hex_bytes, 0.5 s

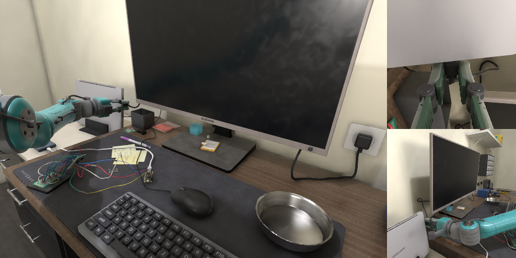R -289 298 942, 60 14 79, 14 -99 7, 15. Camera 387, 1 39 92, 100 -3 0

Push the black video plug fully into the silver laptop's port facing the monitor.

80384B7FC7B2806632FEB
